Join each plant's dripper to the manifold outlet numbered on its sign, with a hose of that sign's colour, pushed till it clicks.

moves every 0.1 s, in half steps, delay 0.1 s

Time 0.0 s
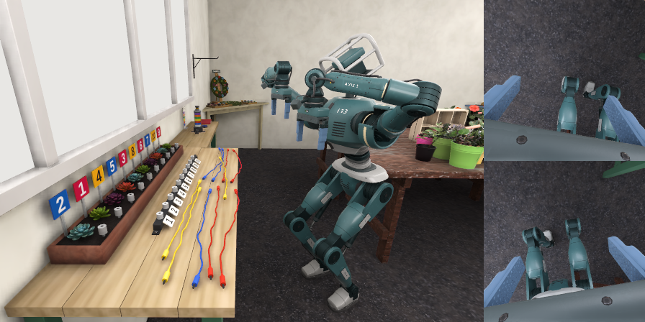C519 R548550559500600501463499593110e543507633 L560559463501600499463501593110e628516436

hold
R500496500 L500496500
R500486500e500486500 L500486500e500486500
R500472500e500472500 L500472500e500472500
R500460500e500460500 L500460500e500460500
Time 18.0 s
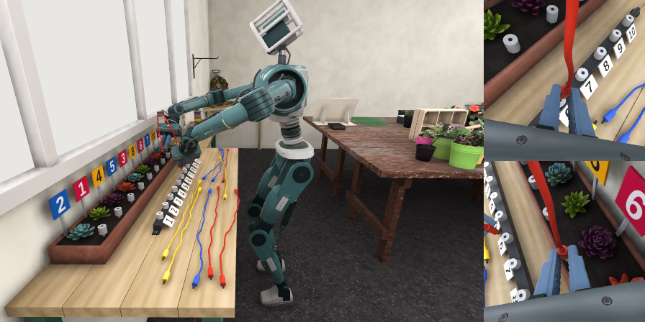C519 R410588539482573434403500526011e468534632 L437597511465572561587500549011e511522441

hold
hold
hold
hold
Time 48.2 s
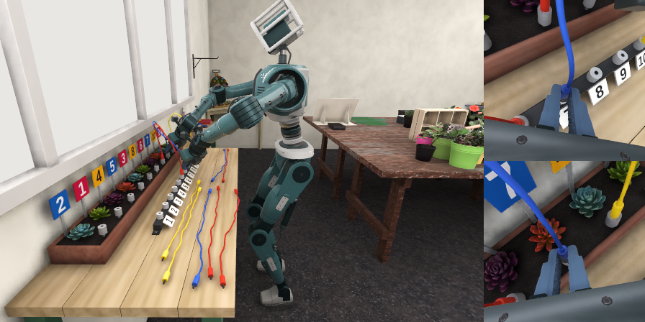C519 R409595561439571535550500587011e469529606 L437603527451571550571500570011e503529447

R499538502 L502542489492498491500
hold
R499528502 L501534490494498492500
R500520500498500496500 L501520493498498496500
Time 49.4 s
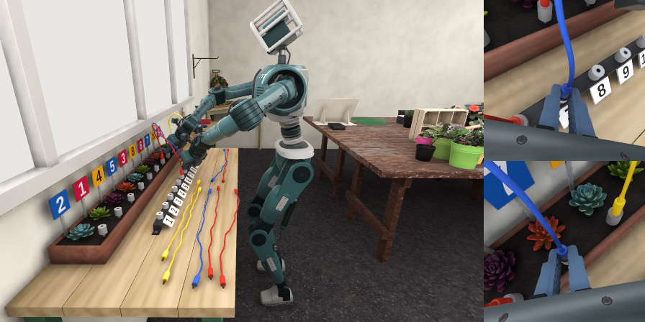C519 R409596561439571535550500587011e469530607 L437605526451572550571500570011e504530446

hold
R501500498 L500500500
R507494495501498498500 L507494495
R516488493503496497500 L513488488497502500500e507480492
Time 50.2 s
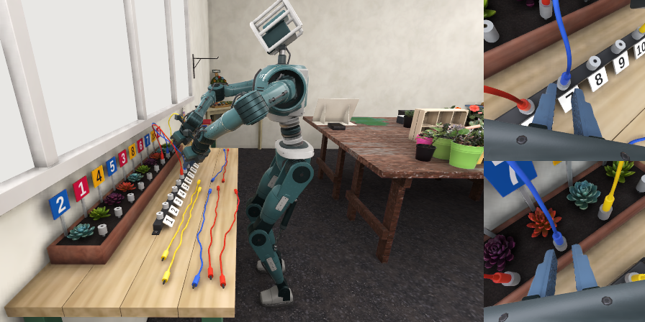C519 R417592559440573533543494590021e468526608 L442600522453575547573503569021e507525444

R579498525512476476500 L534500482481508492500
R577502530514474475500 L533502483479508490500
R576504531515472476500 L530504486479510490500
R572504533515474476500 L529504488481510492500
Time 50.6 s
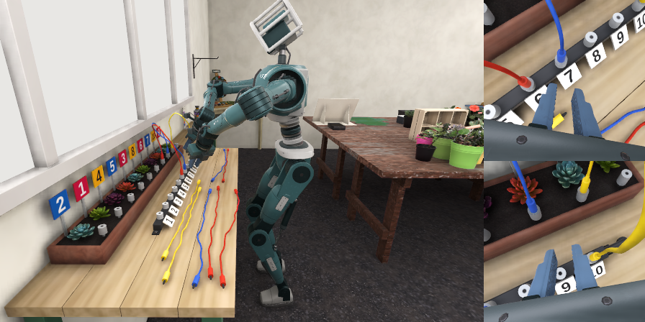C519 R434591564447579530523480595021e466522618 L449600518460583539577507564021e510521442

R566506533515474476500e497486534 L529504491481508492500
R561506534515474476500e498488530 L528504492478508492500
R555506534515474476500e498488533 L525504495478510492500
R551508536514474475500e500490531 L522504495479510490500
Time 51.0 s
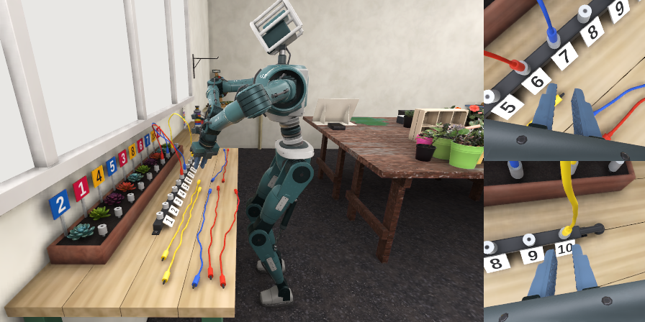C519 R448592571455585529500468595021e465520625 L455600516468590528581511557021e509520442

R545510536514474475500 L524504497479510490500
R541508538515474476500 L523504498478508492500
R538508538515474476500 L521506500478508492500
R534508540515474476500 L520504501479510490500
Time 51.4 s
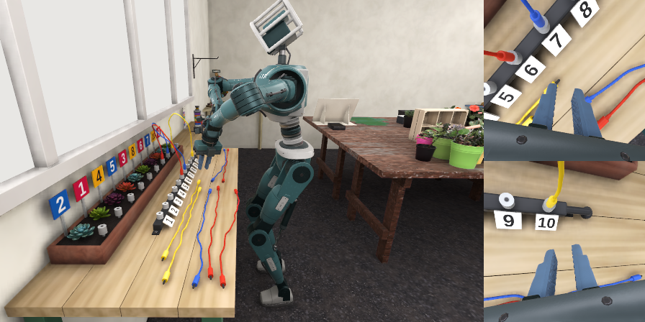C519 R456594578463588529478461589021e465518631 L459601516474595517585514550021e504519445

R530510539515474476500 L520504504478510489500
R527512539515474476500 L519504506477510490500
R523512541515474476500 L517504504477510490500
R522510542512474476500 L517504504479510490500
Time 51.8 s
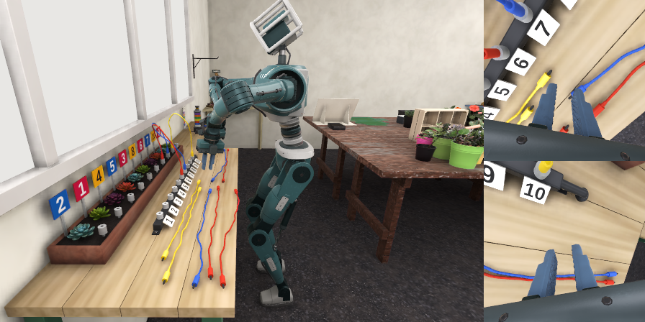C519 R463595586473590533455458578021e466517637 L463602516482598503590515542021e496518450

R519512543514474475500 L516504506479510490500e456490539
R516512543515474476500e503492518 L518504507477510490500e454492545
R516512543515474476500 L516504509477510490500
R515512544515474476500 L516504509477510490500
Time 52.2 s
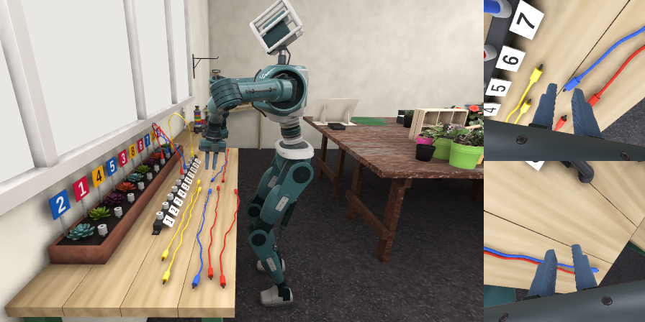C519 R467598596483591539431461561021e467516642 L467603518489599487594514531021e488516457

R516512546515474476500 L516504509477510490500
R513512546515474476500 L518504510477510490500
R513512546515474476500 L518504507475510489500
R516512546515474476500 L518504507475510489500
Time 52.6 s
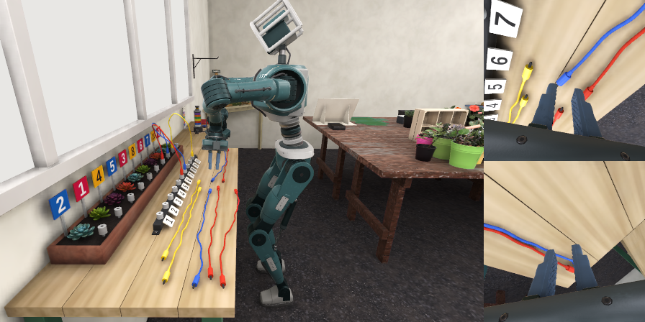C519 R471601606491588546415469542021e468516646 L471604520494595471597512522021e479517468

R518512547515476476500 L519504508475510489500
R519512548515476476500 L522504508475512489500
R523512546515474476500 L522502505475512489500
R528510548514474475500e502496507 L523502504475512489500
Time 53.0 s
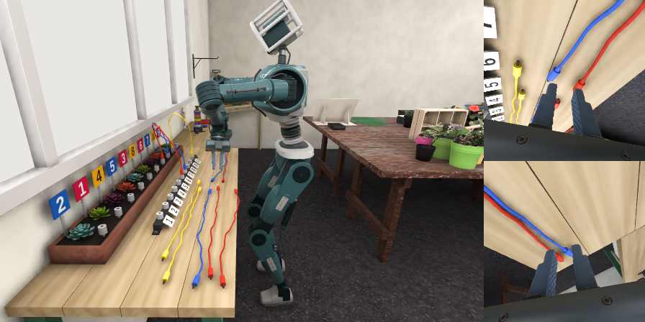C519 R474603616496584554404482522021e469517649 L475604522499589454599507512021e472519480

R531510547512476476500 L524504502477510490500e482512555
R530508542513478479500 L524502502477510490500e484512552
R526506531512484484500 L517500502482508493500e490512539
R519504521508488488500 L513502500488506495500e494508529
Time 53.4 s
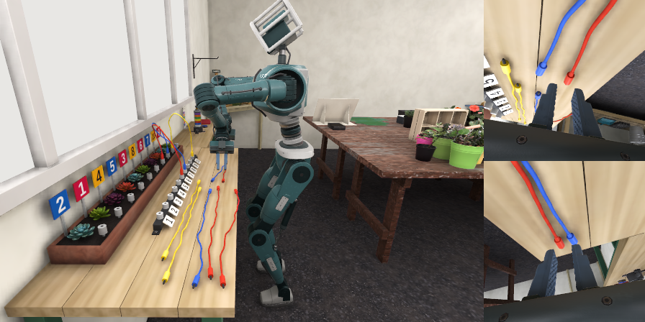C519 R481605625500579561400496504021e469516651 L480605523501580440600502503021e468522491

R509502511 L507502498494502498500e497502516
Le499500504
R500500500 L500500500
hold
hold
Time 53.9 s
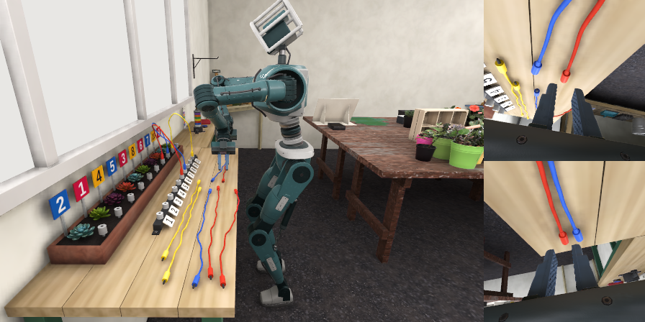C519 R483606627500578563400500501021e469517651 L482605522501577437600500502021e468523495

hold
R500506516503500500479 L500506494497500500500
R501510533506500500500 L500514487496500499500
R501518554510500501500e516526537 L501522480493502499500
R502522565513500500500e521532549 L499526473490502499500
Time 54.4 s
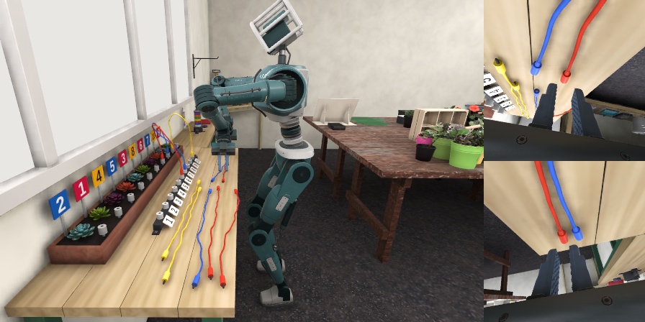C519 R483607631500576565400500501010e470517653 L482606521501576435600500502021e468524495

R502524565511500499500 L501528474490502499500
R500524552510500501500e516524527 L501528477492500501500
R500524531507500501500e513528519 L500526484
R500522513e508524509 L499522492
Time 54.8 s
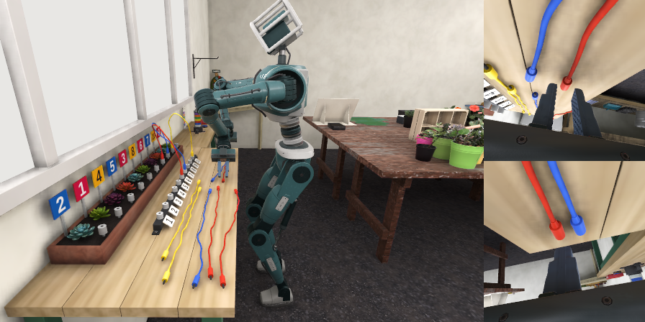C519 R483611643500571571400500501000e474523661 L482612516501572430600500501021e468527495

R500514503e505516504 L500514497
R500508500 L500506497
L500504500
L500504500500500500500
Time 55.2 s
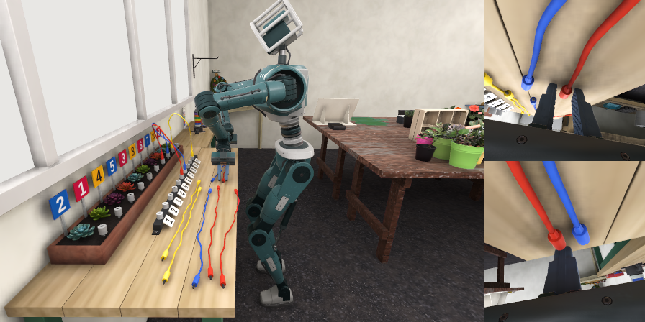C519 R483615645500570571400500501000e475527662 L482615515501571430600500501021e468529495

R500500497500500500520 L500504500500500500479
hold
R500500500
hold
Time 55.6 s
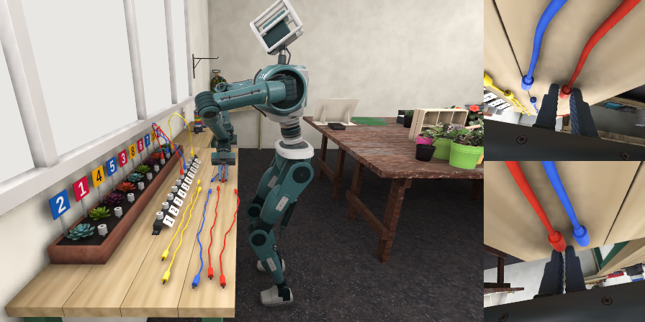C519 R483615645500570571400500501009e475527662 L482615515501571430600500501012e468529496

hold
hold
R498498499
R500498494
R499500486
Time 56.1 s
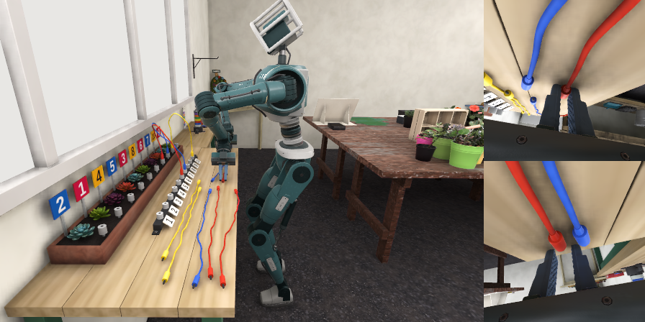C519 R483615645500570571400500501020e475527662 L482615515501571430600500501011e468529496

R500500476
R499500467
R500502463
R499502467
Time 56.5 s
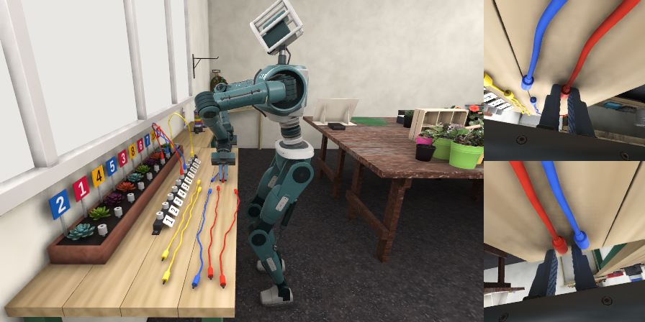C519 R483615641500570571400500501020e474528659 L482615515501571430600500501011e468529496

R498504477
R499504489
R500504494
R501506496498500499480
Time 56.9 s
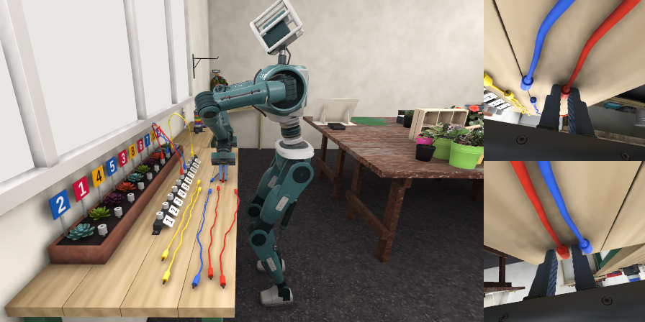C519 R483615636500569572400500501020e472530655 L482615515501571430600500501011e468529496

hold
hold
hold
hold
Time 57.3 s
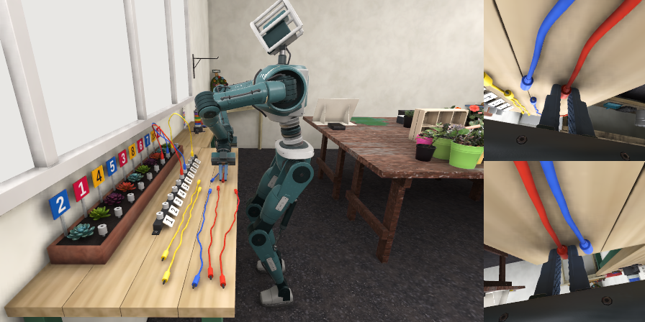C519 R483615635501569572400500501011e472531654 L482615515501571430600500501011e468529496

hold
R497498497494500500500 L500496500504500501500
R497486495490500499500 L500486503509498502500
R493464496484500500500 L495466506513496503500
R487446497479500500500 L491446511519494506500
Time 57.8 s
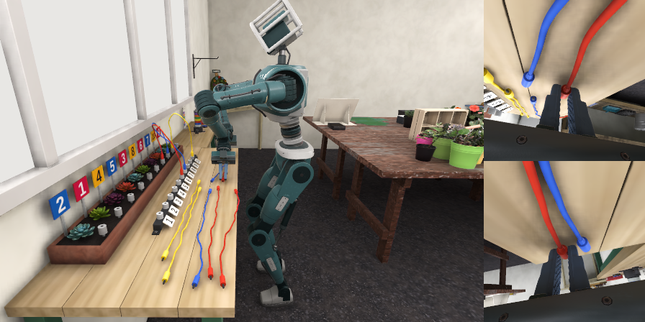C519 R483613635501573569400501501011e472529656 L482613515500574433600501502011e469528494

R474430496473500501500 L485432511526492507500
R463424497470500501500e534426568 L478426513530492508500
R454422498467500501500 L473428516532490509500
R449428495466500500500 L470434519532490509500
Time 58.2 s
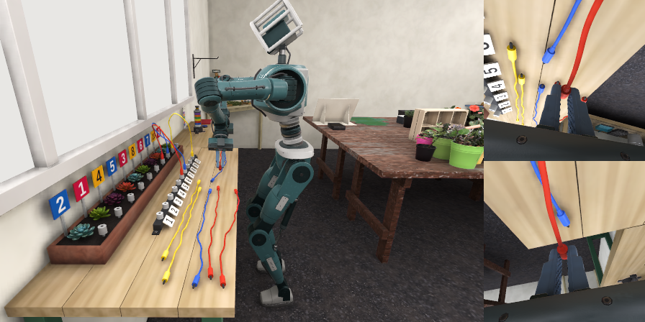C519 R476598634500585553400500501010e478516668 L478598518499586448600506508011e471516482

R444438494464500498500 L466444521535490509500
R440446490463500500500 L462452526535490509500
R438456486465500501500 L464464530535490509500
R436466485465500501500 L461474533536490510500
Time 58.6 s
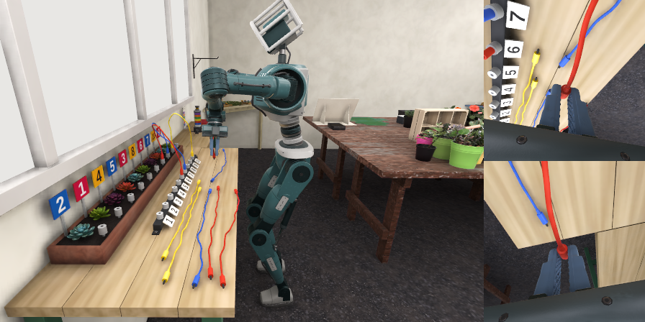C519 R464585632501596529400500501011e489507681 L470587523496595471598509517011e478508470

R433478482463500500500 L460484534536490510500
R432486478463500500500 L460492537535490512500
R431494475463500500500 L459502541535490512500
R430500474465500501500e494510495 L458510543536492510500
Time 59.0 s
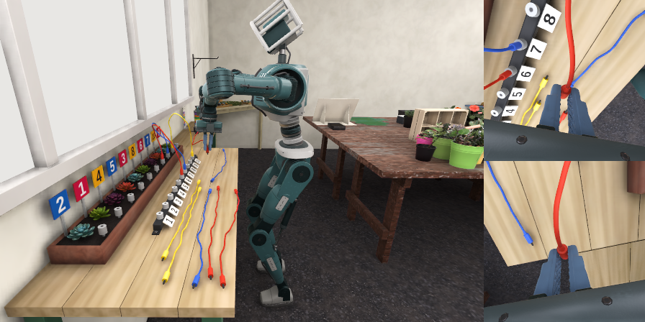C519 R450581628501600503400501501011e493507685 L462584530490599495596511527011e483509463

R427508472465500501500 L457514544536492510500e509520489
R427510469463500503500 L457520544535490512500
R427514469462500502500 L456522549535490512500
R427520469463500500500 L459526551536492510500
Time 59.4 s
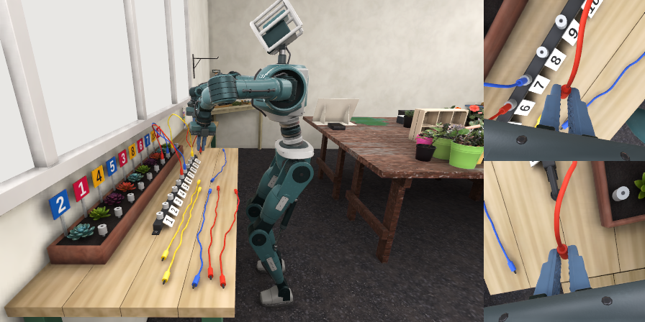C519 R435582622500597476400500501011e491510684 L453587539482597519593510536011e485513460

R426518466463498500500 L457524550536492510500
R429516466465500501500 L458524549536492510500
R432510465465500501500 L460518550535492512500
R438508468465500501500 L463514550535492512500
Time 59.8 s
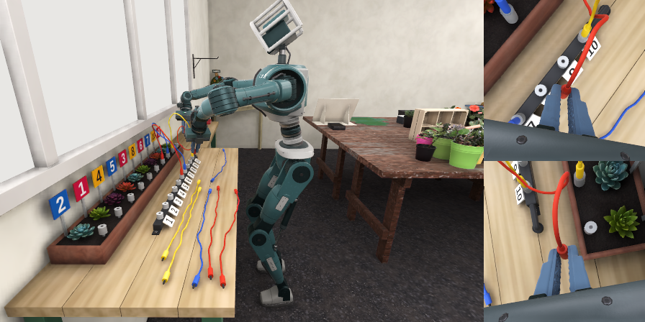C519 R420586615500588452400501500011e485520678 L444592550474587542590505543011e485522460

R449510470467500501500 L468516544532492509500
R465516473470500501500 L476518534530494508500
R481518479479500500500 L483518523522496505500
R493516486486500501500 L491516513513496503500
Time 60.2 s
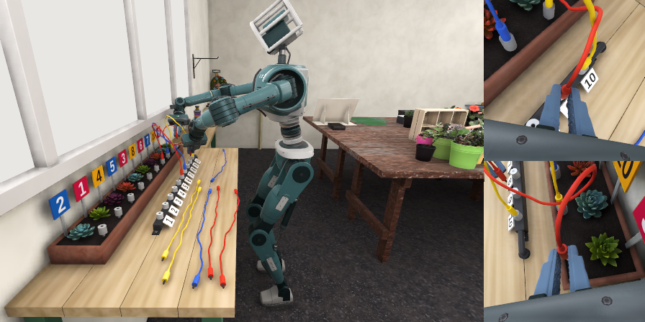C519 R411588609501576435400501500011e480529669 L438595558467575557588501548011e486530462

R498508493 L496508507506498502500
hold
hold
hold
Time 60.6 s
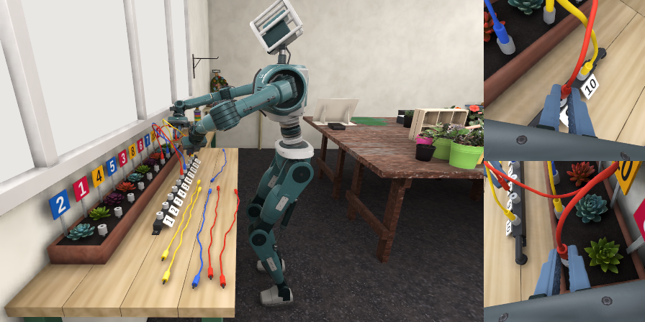C519 R410590608500571430400500500011e479533667 L437597559465571561587500550011e487534462

hold
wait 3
R500506500497500500500 L500508500
R500512500493500499500 L500514500
R500518500493500499500 L500518500
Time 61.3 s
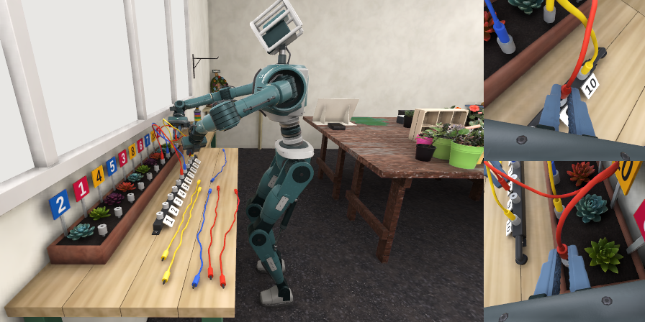C519 R410591608500571430400500500011e479533667 L437598559465571561587500550011e487534462

R499518502494500500500 L500518500
R500520503 L500520497498500499500e496502505
R500522503501500498500e497502495 L500522497e495500506
R502526501504500498500 L500526494495498496500
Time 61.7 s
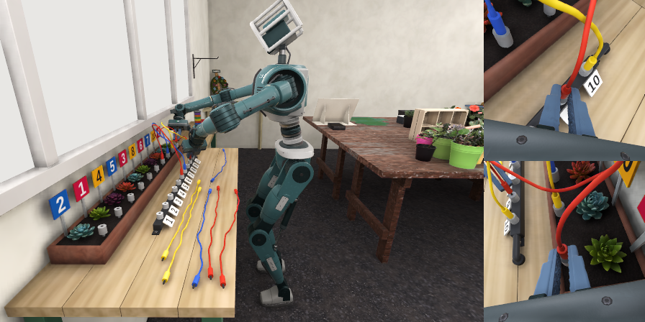C519 R410594608500568427400500500011e480536666 L437602559465571561587500549011e486536463

R502536504508500497500 L500534494492498493500
R503544505508500497500 L499542492491498492500
R502550507510500495500 L501548490491498492500
R502544507 L501544490491498492500
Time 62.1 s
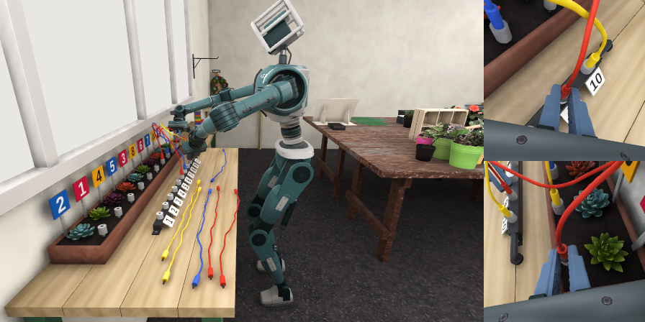C519 R410596608500568427400500500011e479537665 L437604559466572560587500550011e485536464

hold
R503536505 L498528493494500495500
R502526504504500498500 L498518496498500499500
R500514503501500498500 L498506499502500501500
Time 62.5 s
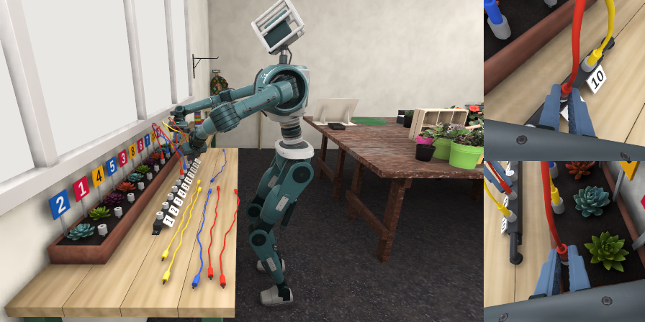C519 R410597608500569427400501500011e478537664 L437605559466573560587499550011e485536464

R500502500499500502500 L499494502503500503500
R500500500 L497492503
hold
hold
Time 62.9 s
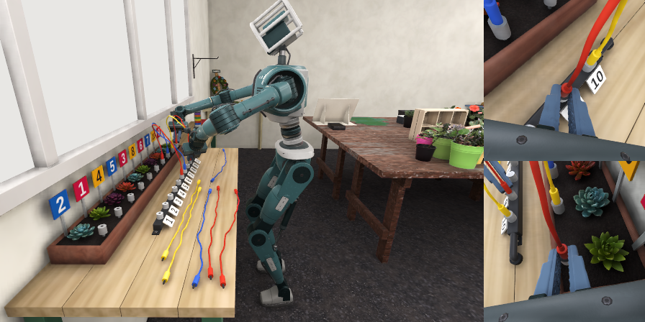C519 R410596608500568427400500500011e479537666 L437605559466572561587500550011e486537463

hold
hold
hold
hold
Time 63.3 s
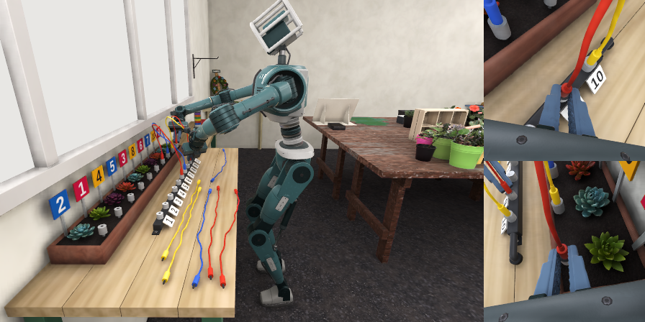C519 R410596608500568427400500500011e479537666 L437605559466572560587500550011e486537463

R500500500500500500510 L497492503503500503510
hold
hold
hold
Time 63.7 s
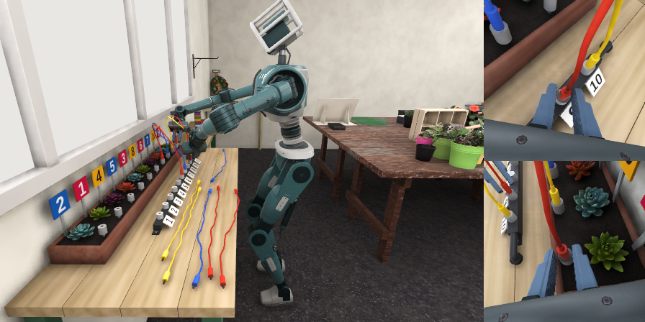C519 R410596608500568427400500500021e479537666 L437604559465571561587500550021e486536463

L501502498
R501494508 L505496491498500499500
R501488517503500500500 L509488484496500499500
R502480531510500501500 L516480466491502498500
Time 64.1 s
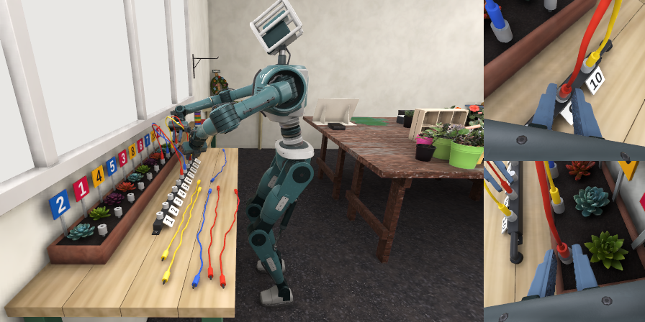C519 R410596609500568427400500500021e480537666 L438603558465571561587500550021e487536463

R506478539516500500500 L524476447487504497500
R513482540521500500500e508462528 L530480425480508496500
R521490534527498499500 L533488410471510494500
R530496523533498499500 L532492401467510493500
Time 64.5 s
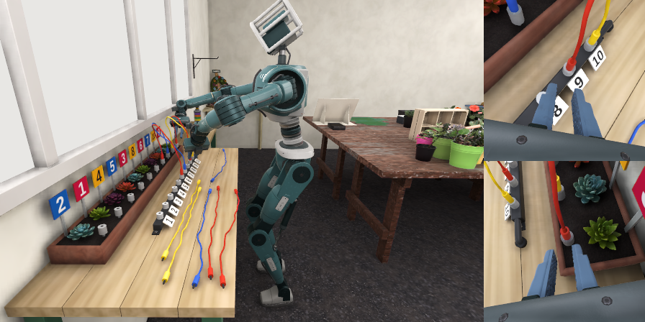C519 R411592615500575434400500500021e481531671 L442599548468577555588503547021e491529456

R538500514537498500500 L531496400465512491500
R547502501538498501500 L526500402464512490500e528460474
R552504489537498500500e501458508 L523500406464512490500
R558506479538498498500 L519500411461512490500
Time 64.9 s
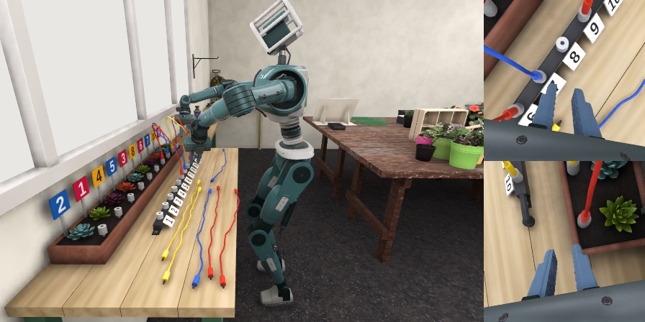C519 R420592618501591458400500498021e483523676 L449598525478591534593509537021e498520449

R561504468540498500500 L515502415461512490500
R565506455538498501500 L510504421462512492500
R566508448538500501500 L506506426462512492500
R565508443538502498500 L502506428461512490500e485486508
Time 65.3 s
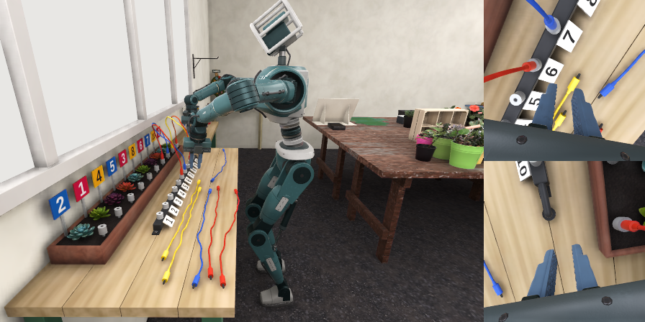C519 R431593612501598482400500497021e481515673 L452598510485598513596511527021e501516447

R565510437538502498500e471478457 L499506431461512490500e481484513
R560512430538502501500e451486400 L498506435462512492500e478486513
R557516428540502500500e449490375 L497508436462512492500
R547510424540502500500 L494506434462512492500
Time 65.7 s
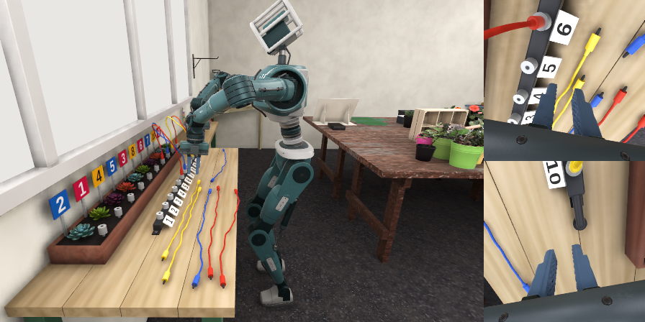C519 R446595597500599513400500498021e472511658 L452599494492598483599510514021e498514449

R544516427540504500500 L494508434462510492500
R533518428540504500500 L492506435462510492500
R522520432540504500500 L492508433462512492500e485514511
R509522437538504498500 L493508431462512492500e488518508
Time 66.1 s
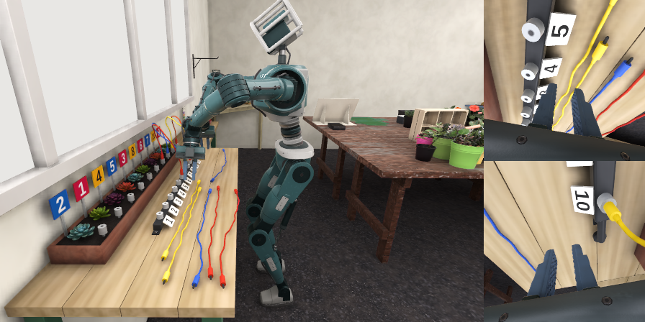C519 R454598582500591541400500500021e465512629 L450601480496591458600506504021e494513452

R498522443535504499500 L493506431465510491500
R494516458528502501500 L494504445474508493500
R492512472518502500500 L497504463483506496500
R495506488510500501500 L500502482490502499500e505518497
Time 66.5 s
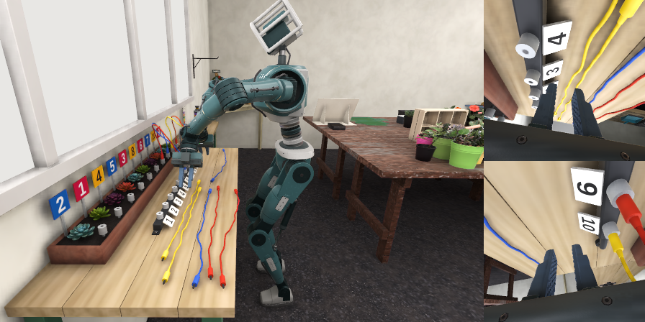C519 R454602571502579562400500503021e469521603 L449602467497579439600501496021e492516454

R498502496 Le508518494
hold
L500498500500500500500
L500500500
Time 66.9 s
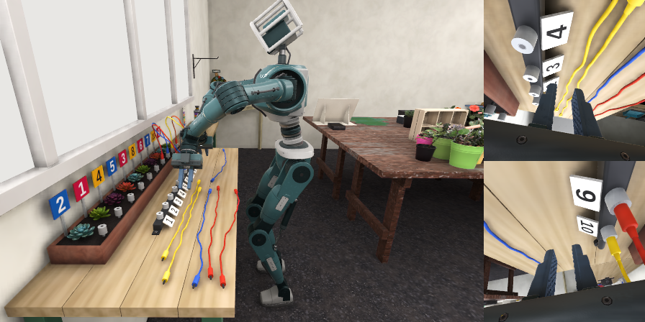C519 R454602570502577564400500503021e471523599 L449602465497577437600500496021e492518453

hold
hold
R497500500
hold
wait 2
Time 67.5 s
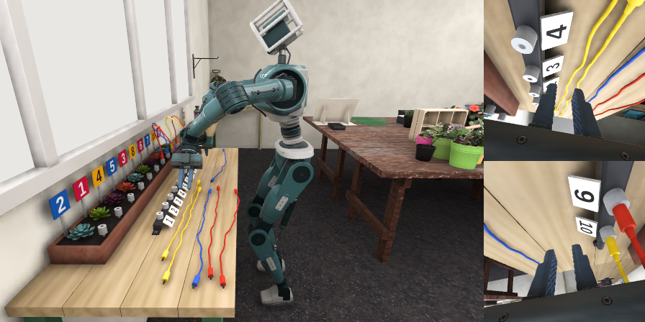C519 R453602570502577564400500503021e471523599 L449602465497577437600500495021e492518453

B500501500
B500504500
B499508500
B499513500
B500518500
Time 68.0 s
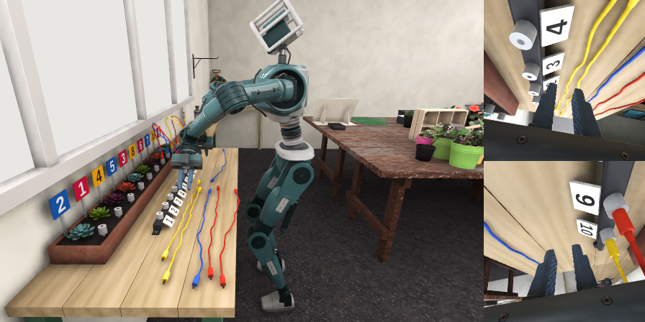C519 R454603568502577564400500503021e471523597 L449602463497577437600500495021e493518451

B500523500
B499526500
B499529500
L500500500 B499532500
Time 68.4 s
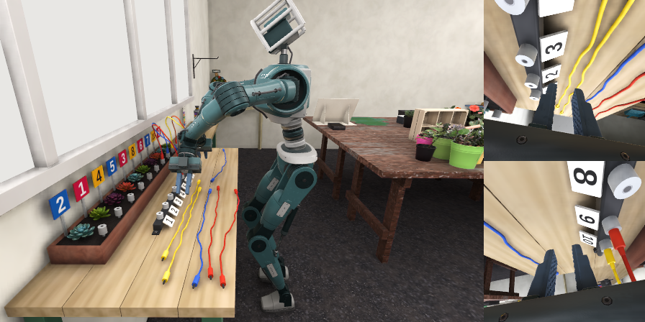C519 R454603560502577564400500503021e471523588 L449602455497577437600500495021e493518442

R500500500 B500535500
B499537500
B499538500
B499538500
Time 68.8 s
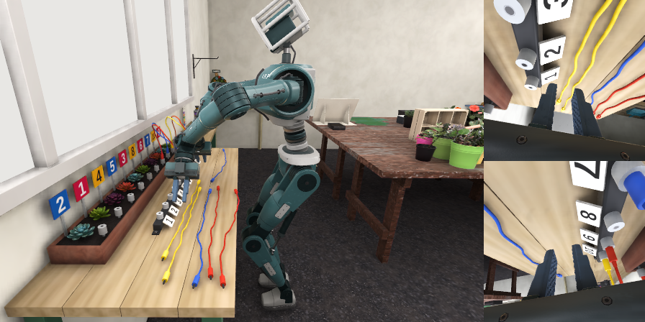C519 R454603543502577564400500503021e471523574 L450602438497577437600500495021e493518428

B499539500
B499538500
B499537500
B500535500
